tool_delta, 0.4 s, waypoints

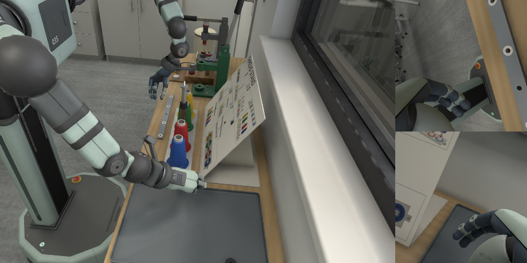R 14 590 511, 14 86 49, 98 -7 -16, 39, tips 12 14 104, 20 65 105, 5 65 105, -8 34 55. L -116 576 922, -10 78 -62, 72 -37 -59, 33, tips 13 -17 104, 20 -62 105, 5 -63 105, -8 -34 56. Base. Camera 1430, 4 62 78, 100 -7 0

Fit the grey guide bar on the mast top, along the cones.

R500500500500500500499t500500500i500500501m500500500r500499500 L506517504511556443501t500500500i500500500m500500500r500500500 B500500500
